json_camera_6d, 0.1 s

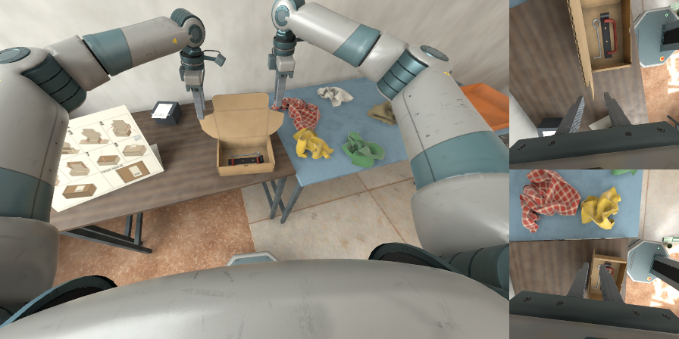R 90 -268 658, 1 56 83, 9 83 -56, 27. L -208 -229 663, -12 57 82, 9 82 -56, 49. Base. Head -6 57. Camera 673, 0 -54 -84
{"right": {"position": [0.090, -0.268, 0.658], "rotation": [0.996, -0.081, 0.047, 0.093, 0.826, -0.555], "gripper": 0.027}, "left": {"position": [-0.208, -0.229, 0.663], "rotation": [0.989, -0.008, 0.149, 0.091, 0.824, -0.558], "gripper": 0.049}, "base": [0.000, 0.000, 0.000], "head": [-0.098, 0.991]}

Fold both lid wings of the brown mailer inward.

{"right": {"position": [0.088, -0.268, 0.659], "rotation": [0.995, -0.083, 0.051, 0.097, 0.829, -0.550], "gripper": 0.027}, "left": {"position": [-0.207, -0.230, 0.665], "rotation": [0.988, -0.012, 0.152, 0.095, 0.830, -0.549], "gripper": 0.049}, "base": [0.000, 0.000, 0.000], "head": [-0.098, 0.991]}
